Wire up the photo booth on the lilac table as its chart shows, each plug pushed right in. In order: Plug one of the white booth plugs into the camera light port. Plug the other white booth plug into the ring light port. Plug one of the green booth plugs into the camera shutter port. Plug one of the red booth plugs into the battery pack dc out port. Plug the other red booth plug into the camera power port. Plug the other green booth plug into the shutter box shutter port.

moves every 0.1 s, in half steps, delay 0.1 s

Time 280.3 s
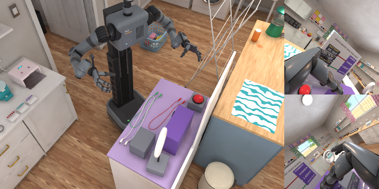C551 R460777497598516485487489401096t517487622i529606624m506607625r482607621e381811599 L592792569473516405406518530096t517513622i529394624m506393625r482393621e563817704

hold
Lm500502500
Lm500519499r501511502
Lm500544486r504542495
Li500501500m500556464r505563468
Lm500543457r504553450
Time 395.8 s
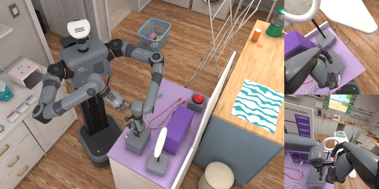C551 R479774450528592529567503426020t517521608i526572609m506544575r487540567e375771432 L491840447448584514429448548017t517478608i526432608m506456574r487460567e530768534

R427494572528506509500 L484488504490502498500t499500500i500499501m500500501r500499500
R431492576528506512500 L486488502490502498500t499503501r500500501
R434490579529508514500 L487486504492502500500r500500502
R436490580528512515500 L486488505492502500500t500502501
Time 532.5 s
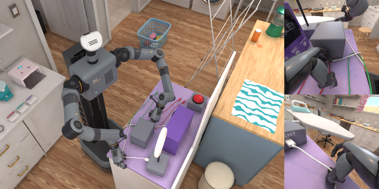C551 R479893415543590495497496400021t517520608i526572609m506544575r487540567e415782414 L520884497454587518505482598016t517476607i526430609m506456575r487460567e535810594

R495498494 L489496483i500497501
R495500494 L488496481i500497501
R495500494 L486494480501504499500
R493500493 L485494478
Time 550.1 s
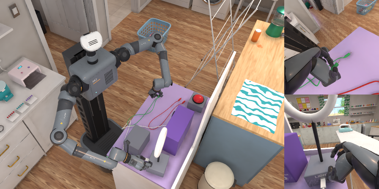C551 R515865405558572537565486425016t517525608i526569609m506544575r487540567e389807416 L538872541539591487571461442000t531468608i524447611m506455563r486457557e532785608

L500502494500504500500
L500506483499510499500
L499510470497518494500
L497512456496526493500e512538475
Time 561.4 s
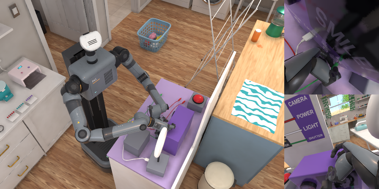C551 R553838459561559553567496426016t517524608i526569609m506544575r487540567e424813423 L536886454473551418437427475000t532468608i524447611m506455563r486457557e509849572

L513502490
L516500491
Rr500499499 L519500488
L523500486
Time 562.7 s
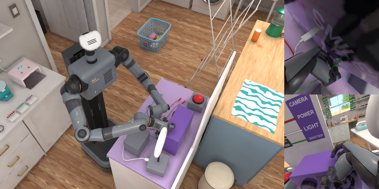C551 R553838459561558553568496426016t517524608i526569609m506544575r487541567e424813423 L536886454472549418440424475000t532468608i524448610m506455563r486457557e510849571

L524500485505500487500
L523498486505506487500
L524496488502510496500
L526494487498512504500
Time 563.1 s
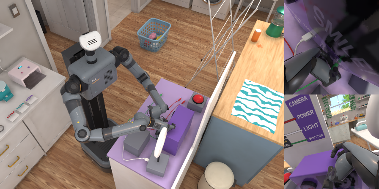C551 R553838459561558553568496427016t517525608i526569609m506544575r487540567e424813423 L537886453476552418437427472000t532468608i524449610m506455563r486457557e510848571

L524496485499506501500
L524496485500502497500
L524496485500502497500e503498489
hold
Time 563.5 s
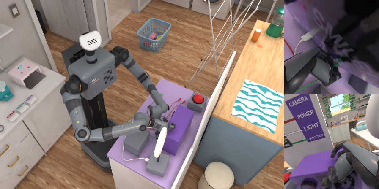C551 R553838459561558553568496427016t517525608i526569609m506544575r487540567e424813423 L537886454474551418439426473000t533468608i524449610m506455563r486457557e510848571

hold
L524496485496504504500
L524496485494504508500
L523498484497500500500
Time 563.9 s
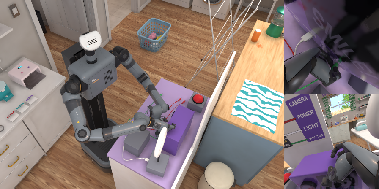C551 R553838459561558553568496427016t517525608i526569609m506544575r487540567e424813423 L537886453473550418440425474000t532468608i524449610m506455563r486457557e509849570

L523498484502498490500
L524498485506502486500
L523498486506508486500
L524496488500514494500
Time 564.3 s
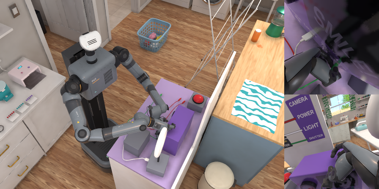C551 R553838459561558553568496427015t517525607i526569609m506544575r487540567e424813423 L537886453477552418438427471000t532468608i524449610m506455563r486457557e510849570

L526494487497514503500
L524494485499508501500
L524496485500502497500
hold
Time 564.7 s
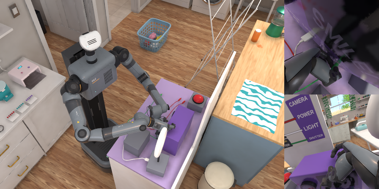C551 R553838459561558553568496427016t517525608i526569609m506544575r487540567e424813423 L537886454473551418439426474000t533468608i524449610m506455563r486457557e510848571

hold
L520496486500500497500
L519496488500496497500
L516496491499494499500
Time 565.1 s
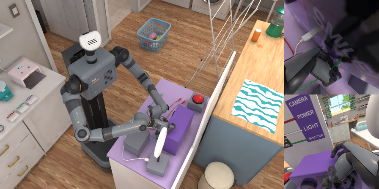C551 R553838459561558553568496427016t517525608i526569609m506544575r487540567e424813423 L537886453476551418439426472000t533468608i524449610m506455563r486457557e510849570

L513496490499492499500
L513498490500490497500
L513498490501490499500
Rr500500498 L513498490500488500500
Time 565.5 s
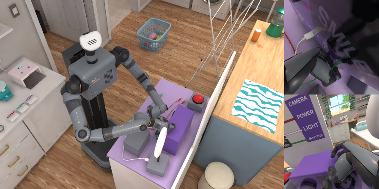C551 R553838459561559553568496426016t517525608i526569609m506544575r487540566e424813423 L537886453482551416440427468000t532468608i524449610m506455563r486457557e509849570

L512498492500488500500
hold
hold
Rr500499499
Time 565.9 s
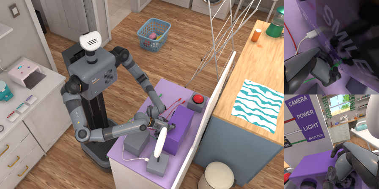C551 R553838459561559553568496426016t517525608i526569609m506544575r487540566e424813423 L537886453487552415442427464000t532468608i524449610m506455563r486457557e508850570

hold
Rr500499500
hold
L514498492e511494497
Rr500500499 L516498491500496500500e516490496
Rr500500499 L517496489e517488495
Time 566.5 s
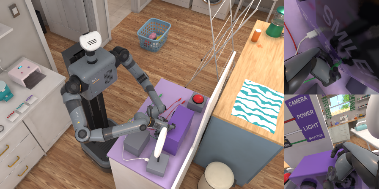C551 R553838459561559553567496426016t517525608i526569609m506544575r487540567e424813423 L537886453487552415442427464000t532468608i524449610m506455563r486457557e508850570

L520496489500496500500e519488493
L522496488500494500500e517488492
L522496488e513492493
L522494488499496499500
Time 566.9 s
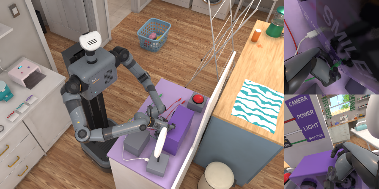C551 R553838459561559553567496426016t517525608i526569609m506544575r487540567e424813423 L537886453489552415444427462000t532468608i524448610m506455563r486457557e511848570

hold
hold
L510496496
L500498503
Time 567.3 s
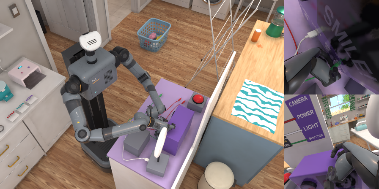C551 R553838459561559553568496426016t517525608i526569609m506544575r487541567e424813423 L537886453490552415444427462000t532468608i524448610m506455563r486457557e511848570

L497500503
R500534497508504503500
R499532499 L499500501
hold
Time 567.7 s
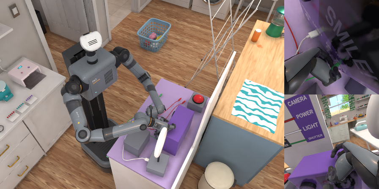C551 R553838459562559552567496426016t517525608i526569609m506544575r487540566e424813423 L537886453491551415443427462000t533467608i524448611m506455563r486457557e511848571

R499530499 Lt499481490i499517486
R501520499504502502500 L501502499t499493497i499507496
R504508499500500500500r500500501 L503502497t500501500i500499500
R504502499 L504502496t500501500
R503496497r500501501 Lt500502500i500498500
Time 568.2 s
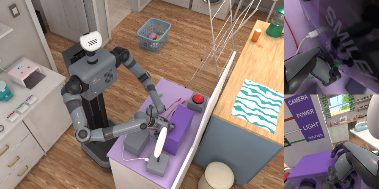C551 R553838459561561551567495426016t517525608i526569609m506544575r487540566e424813423 L537886453490551415443427462001t532468608i524447611m506455563r486457557e511848571

R501490499 L503498500t500502500i500498500
R500482500 L503492506t498505500i501493499m500500502r500501501
R499468501 L497478520t492510500i502485498m500501506r500501505
R499456501 L489464532t491509501i502485498m500502507r500503507
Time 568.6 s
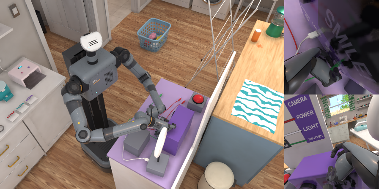C551 R554836459561559552567496426016t517525608i526569609m506544575r487541567e424812423 L538885453491551415444427462005t532471608i525443611m506455564r486457557e512848571

R500456503 L489454535t489504500i501492499m500501507r500502507
R500462503 L489454532t492498499m500500506r500501505
R500478500 L492472518r500500503
Lt497498499i500501500
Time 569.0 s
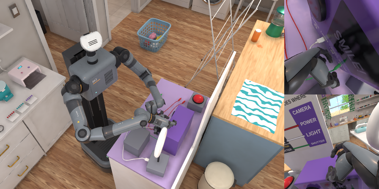C551 R554828459562559552567496426016t517525608i526569609m506544575r487541567e425808421 L536877459491551415444427462019t522479609i526430609m506457571r487460564e513846578

L499500499r500500501
hold
L499500501497502500500
R500498503 L498498510484502498500e479508531
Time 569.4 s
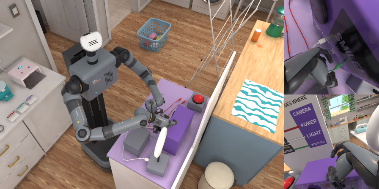C551 R554826459561559552567496426016t517525608i526569609m506544575r487541567e425808421 L535875461491552415444427462016t518476607i526431609m506456574r487460566e513846578

R503496503 L494496520472502496500e464512558
R504496504499500501500 L489492527465504495500e460508571
R504498504500500503500 L488490528462504495500
R503498503 L486490529462504498500
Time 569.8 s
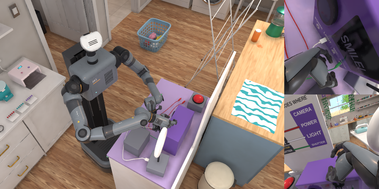C551 R554826459561560552567496426016t517525608i526569609m506544575r487541567e426807421 L534873464490536407441423477016t517476607i526431609m506456574r487460566e507847588

R503498503500500503500 L486490532462504500500
R503498503 L486490535463504502500
R503498503 L488492539464502506500
R503496503 L493492545467500515500
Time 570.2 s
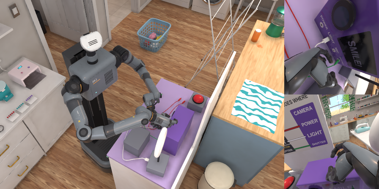C551 R555825460560561552567498426016t517525608i526569609m506544575r487541567e427806422 L531870470488512402440420498016t517476607i526431609m506456574r487460567e500845603

R504496502500500503500 L503494550472498523500
R504496502 L516498549484496529500
R506498503500500503500 L523504547493494534500
R506498503 L527506540502492534500e560420520
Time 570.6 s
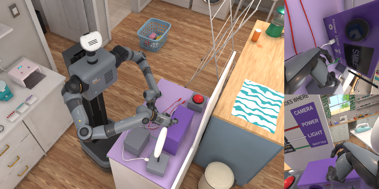C551 R556825460559561552567498426016t517525608i526569609m506544575r487541567e428805422 L531867481490488401453413516016t517476607i526431609m506456574r487460567e504834615

R504496502500500503500 L529508533509492533500e542438512
R504496502 L526508528515492533500e524460508
R503496503500500503500 L526510525516492532500e515470507
R503496503 L525508523518492530500e514474503
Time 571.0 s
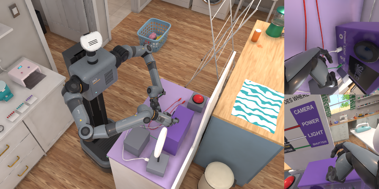C551 R557824461558562552567500426016t517525608i526569609m506544575r487541567e430804423 L537869488498490400473404510016t517476607i526431609m506456574r487460567e513820619

R506494503500500503500 L525508523520492530500
R507496502 L525506520520492530500
R506496500500498503500 L526506519519490529500
R504496502 L526506519520490527500
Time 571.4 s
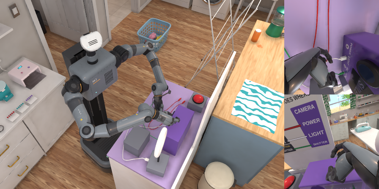C551 R558823461557564552567501426016t517525608i526569609m506544575r487541567e432803423 L543872494506507400500400493016t517476607i526431609m506456574r487460567e517815619

R506494503500500503500 L525504520522490526500
R506494503500500503500 L525504520523488525500
R506494503500498503500 L525504520525488526500
R507494502 L523504522525486523500
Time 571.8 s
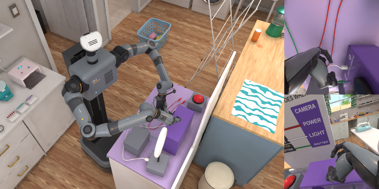C551 R559822462555565552567502426016t517525608i526569609m506544575r487541567e434802424 L549874499511524404522405478016t517476607i526431609m506456574r487460567e521810617

R506494500500500503500 L523504522526486522500
R506494500500500503500 L523502522525484520500
R507492502500498503500 L523500522526484519500
R507494502500498503500 L522500523528484518500
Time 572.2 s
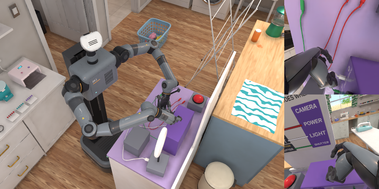C551 R561821462553566553568504427016t517525608i526569609m506544575r487541567e436801424 L555875504516544412541416465016t517476607i526431609m506456574r487460567e525806613

R506494503500498503500 L521498522528482518500
R504492502500498503500 L521500522528480515500
R506492500 L522500523528482512500
R506494500501498501500 L522498523529482511500
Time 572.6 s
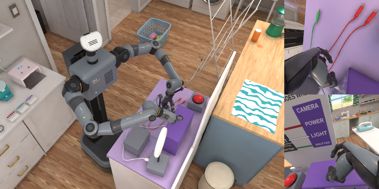C551 R562819463551567554569505428016t517525608i526569609m506544575r487541567e438799425 L560876510520564425557431456016t517476607i526431609m506456574r487460567e529804609

R506494500 L522498523529480511500
R506494500500498503500 L522498523531480509500
R504494502 L519500523532480508500
R506494500500498500500 L521500525531480507500
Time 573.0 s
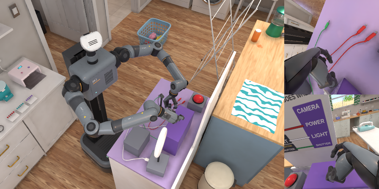C551 R563818463549568555570507429016t517525608i526569609m506544575r487541567e439798426 L565876516523580445569447451016t517476607i526431609m506456574r487460567e533804603

R506494500501498501500 L519500526531480504500
R504494502500498503500 L519500526532482502500
R503494500499498501500 L519500526531482501500
R504496499500498500500 L519500526531482501500
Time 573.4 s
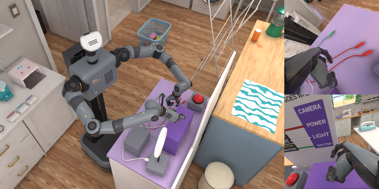C551 R565817463548568555571508430016t517525608i526569609m506544575r487541567e441798427 L569877523526592469578461451016t517476607i526431609m506456574r487460567e536804596

R504496499501496501500 L519502529533482499500
R503496500 L519502529534482498500
R503494500500498500500 L520504530533482497500
R504494502 L522508532533484497500
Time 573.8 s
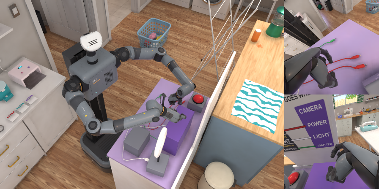C551 R565816463546569557572508431016t517525608i526569609m506544575r487541567e442797428 L573877530528596496585473454016t517476607i526431609m506456574r487460567e539804588

R504494502500498500500 L523514536533484497500
R503496500 L524516537531486495500
R501498499501498501500 L522516535527490496500
R501498499 L514510520517494498500
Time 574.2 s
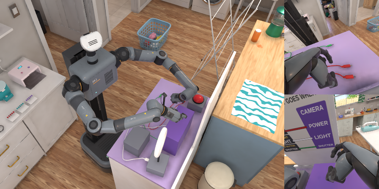C551 R566815463545569557573508432016t517525608i526569609m506544575r487541567e442797428 L579880539529593523589482459016t517476607i526431609m506456574r487460567e540806581

R500498500
hold
hold
hold
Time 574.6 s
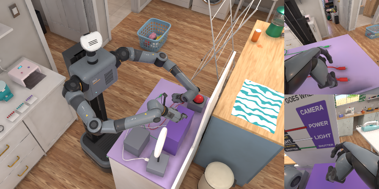C551 R567815463544568558573509433016t517525608i526569609m506544575r487541567e443797428 L580881542529591531590484460016t517476607i526431609m506456574r487460567e541806578

hold
L499500501
L497498503
L497498503
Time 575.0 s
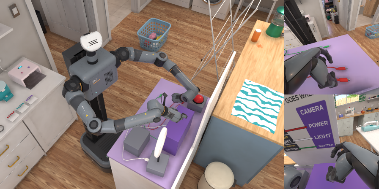C551 R567815463544568558573509433016t517525608i526569609m506544575r487541567e443797428 L580881542530590531590484460016t517476607i526431609m506456574r487460567e541806578

hold
hold
hold
L503510511
L504522524499498501500
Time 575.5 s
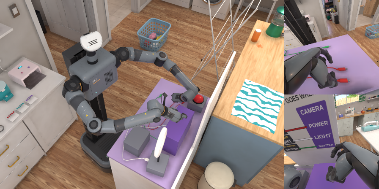C551 R566815463544568558573509433016t517525608i526569609m506544575r487541567e443797428 L580881542530590531590484460016t517476607i526431609m506456574r487460567e541806579

L506526530
L506526530
L506528524
L504526516
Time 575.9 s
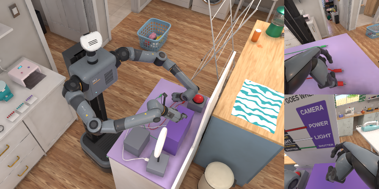C551 R566815463544568558573509433016t517525608i526569609m506544575r487541567e443797428 L581886548529591530591484461016t517476607i526431609m506456574r487460567e540807581

L501516507
hold
hold
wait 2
L500500500
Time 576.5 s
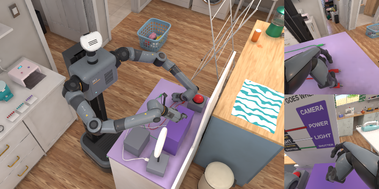C551 R566815463544568558573509433016t517525608i526569609m506544575r487541567e443797428 L582890550529591530591484461016t517476607i526431609m506456574r487460567e539809581

L501504501501498499500
L501506504
L501508501
L501510501
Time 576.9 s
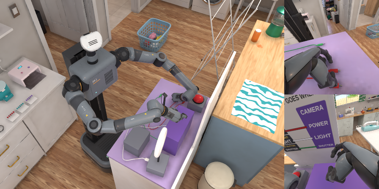C551 R566815463544568558573509433016t517525608i526569609m506544575r487541567e443797428 L582891551529590531591484461016t517476607i526431609m506456574r487460567e539809581

L500510500
L500510500
L500512500
L499512499
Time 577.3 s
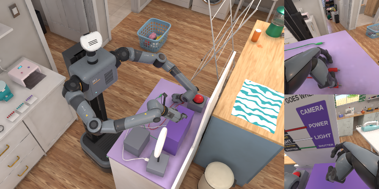C551 R566815463544568558573509433016t517525608i526569609m506544575r487541567e443797428 L582893551529590531591484461016t517476607i526431609m506456574r487460567e539810580

L499510499
L500500500
hold
hold
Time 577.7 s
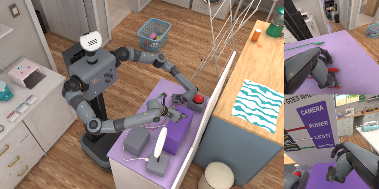C551 R566815463544568558573509433016t517525608i526569609m506544575r487541567e443797428 L582893551529590531591484461016t518476607i526432609m506456574r487460566e539811580

hold
hold
Lt499499501
L500500500
